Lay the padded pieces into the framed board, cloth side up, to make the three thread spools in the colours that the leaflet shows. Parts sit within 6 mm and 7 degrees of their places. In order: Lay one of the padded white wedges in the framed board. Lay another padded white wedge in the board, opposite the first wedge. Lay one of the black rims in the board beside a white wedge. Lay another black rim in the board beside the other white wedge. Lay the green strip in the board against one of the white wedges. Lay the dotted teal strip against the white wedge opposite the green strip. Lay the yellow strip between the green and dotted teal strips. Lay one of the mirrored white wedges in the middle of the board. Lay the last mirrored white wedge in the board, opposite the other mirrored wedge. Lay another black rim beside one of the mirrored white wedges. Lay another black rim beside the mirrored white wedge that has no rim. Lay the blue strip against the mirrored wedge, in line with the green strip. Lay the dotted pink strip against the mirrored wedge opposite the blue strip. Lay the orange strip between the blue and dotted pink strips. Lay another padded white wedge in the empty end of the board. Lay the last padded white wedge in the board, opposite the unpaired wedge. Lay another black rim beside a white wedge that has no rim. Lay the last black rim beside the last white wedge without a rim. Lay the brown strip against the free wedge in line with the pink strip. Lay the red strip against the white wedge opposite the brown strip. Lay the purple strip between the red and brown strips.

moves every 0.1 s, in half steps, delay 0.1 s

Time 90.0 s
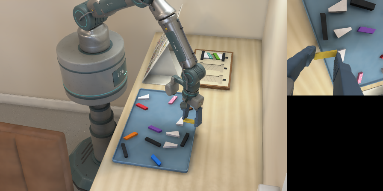C539 R535793571491599506421489560054e495651602

R539498621503448500500
R541498620503446501500
R540498620502446499500
R539496620502448499500
R540496618502448500500
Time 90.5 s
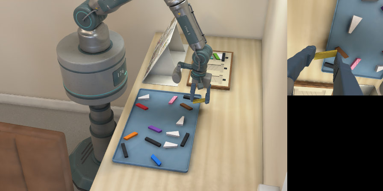C539 R546793603489599501402489514054e505648623

R540498620502446500500
R539498618502446500500
R539498619502446500500
R539498618502448498500
R540498619501448498500
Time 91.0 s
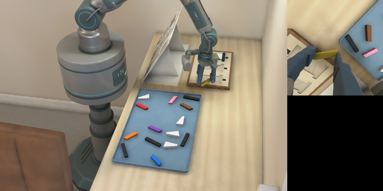C539 R558793635489599496407488464054e511649645

R540498618501446498500
R542498617503446499500
R540498616503448499500
R540498616503448500500
R539500618503446500500
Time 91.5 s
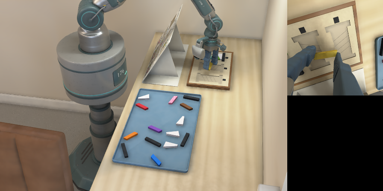C539 R569793667492599491436488424054e514654666

R540504616502446499500
R539508611502448499500
R531514592502454499500
R522516562502466499500
R511512534501482497500
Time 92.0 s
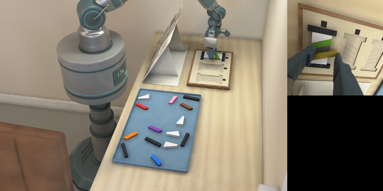C539 R579796694496599488475488404054e516664682

R503504512501494498500
hold
R498498498502500500500
hold
hold
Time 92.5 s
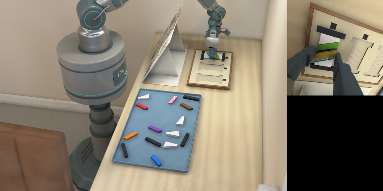C539 R579797696497599489478489403054e516665683

R499496496
R501498496502500498500
R501500496
R500502498
R500504498
R498506498
